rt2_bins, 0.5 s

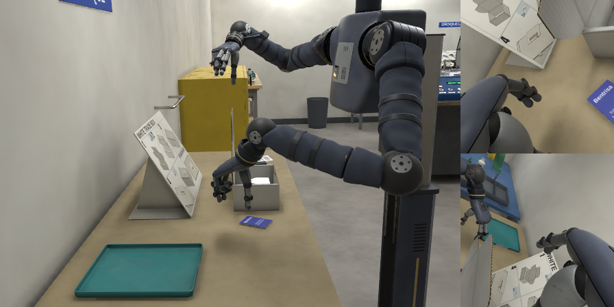R 440 -201 396, 17 30 -94, 47 81 35, 96, tips 15 -12 123, 23 106 124, 6 106 125, -10 40 66, -22 39 59. L 467 177 105, 0 0 -100, -68 73 0, 74, tips 15 -3 125, 24 -91 126, 7 -91 125, -10 -40 66, -22 -39 59. Base. Camera 580 1244 508, -10 -96 -25, -99 11 -3

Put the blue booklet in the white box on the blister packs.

0 128 128 128 128 128 128 0 128 128 128 128 128 128 128 128 128 128 128 128 128 128 128 128 128 128 128 128 128 60 128 128 128 128 128 128 128 128 128 128 128 128 128 128 128 36 129 124
